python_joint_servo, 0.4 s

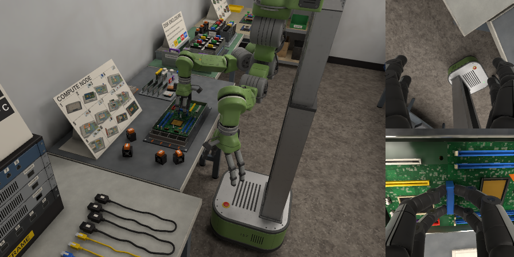R joints -43 3 49 50 140 124 89, 427 141 58, 0 7 -100, -1 100 7, 5, tips 19 -9 146, 18 11 146, -18 11 146, -18 -10 146. L joints 85 -18 86 47 66 -154 125, 115 608 179, 0 0 -100, 81 -58 0, 126, tips 18 74 147, 18 -74 147, -18 -74 147, -18 74 147. Torso joints 736. Base. Camera -8 1360 863, 24 -78 -58, -94 -33 4
right.servo_j([-0.745, 0.060, 0.852, 0.873, 2.440, 2.162, 1.558])
right.gripper.move(0.005)
right.move_thumb(0.019, -0.009, 0.146)
right.move_index(0.018, 0.011, 0.146)
right.move_middle(-0.018, 0.011, 0.146)
right.move_ring(-0.018, -0.010, 0.146)
left.servo_j([1.492, -0.312, 1.510, 0.813, 1.150, -2.696, 2.176])
left.gripper.move(0.126)
left.move_thumb(0.018, 0.074, 0.147)
left.move_index(0.018, -0.074, 0.147)
left.move_middle(-0.018, -0.074, 0.147)
left.move_ring(-0.018, 0.074, 0.147)
torso.move(0.736)
base.move(0.000, 0.000, 0.000)

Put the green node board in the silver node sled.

right.servo_j([-0.739, 0.059, 0.840, 0.874, 2.451, 2.146, 1.553])
right.gripper.move(0.000)
right.move_thumb(0.019, 0.025, 0.123)
right.move_index(0.018, -0.037, 0.102)
right.move_middle(-0.018, -0.036, 0.104)
right.move_ring(-0.018, 0.036, 0.109)
